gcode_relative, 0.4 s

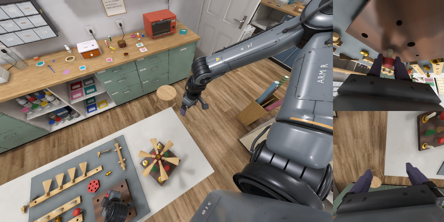R 370 -385 297, 0 0 -100, 0 100 0, 94. L 367 258 72, 53 30 -79, -49 87 -1, 34. Base. Camera 209 -47 861, 37 -35 -86, -69 -72 0

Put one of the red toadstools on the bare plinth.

T2 G91 G1 X0.0 Y0.0 Z0.0 A0.0 B0.0 C0.0 S49.3
